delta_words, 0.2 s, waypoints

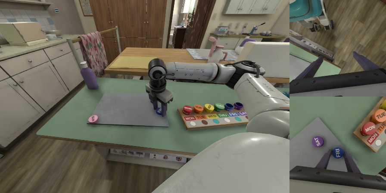R 83 403 359, 15 98 11, 62 0 -79, 53. L -392 181 39, 0 100 0, -85 0 -52, 128. Head -32 40. Camera 1363, 0 64 77, 100 0 0

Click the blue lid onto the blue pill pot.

R right 0 open 9 L tipaway 0 E501501
